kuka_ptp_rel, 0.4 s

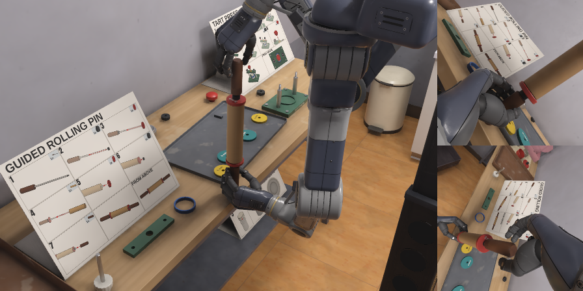R joints -71 56 33 99 -29 -115 -61, 387 101 389, 26 -28 -93, 22 95 -22, 40, tips 15 19 124, 24 74 125, 6 74 125, -10 40 66, -21 39 59. L joints -58 -4 1 37 66 87 59, 387 99 65, 88 -45 14, -44 -89 -11, 20, tips 16 -28 125, 22 -64 126, 4 -62 125, -12 -61 121, -28 -59 108. Torso joints 748. Base. Camera -273 969 904, 52 -64 -57, -77 -64 0

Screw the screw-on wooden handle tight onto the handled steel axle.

R: PTP_REL {A1 -4.86, A2 21.07, A3 25.48, A4 -16.78, A5 -24.63, A6 -0.46, A7 -30.27}
L: PTP_REL {A1 -0.01, A2 -0.40, A3 0.02, A4 0.85, A5 0.03, A6 -0.19, A7 -0.39}
L: GRIP(5.2)
SET_torso({t1 -1.7})
